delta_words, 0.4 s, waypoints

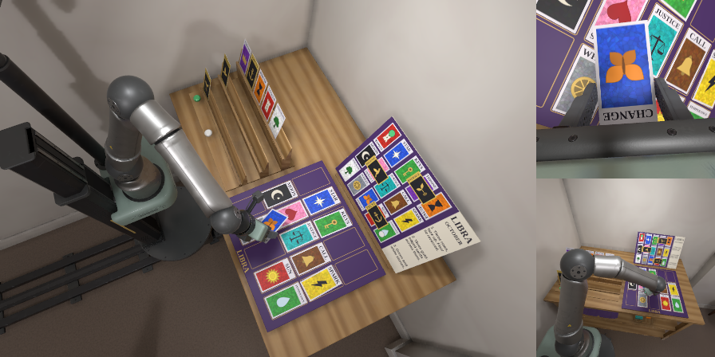R -13 946 220, 42 90 9, 78 -31 -54, 67. Camera 1860, 0 92 38, 100 0 0

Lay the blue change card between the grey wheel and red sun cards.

R left 13 down 34 near 43 tipaway 13 cw 22 tipleft 5 close 1
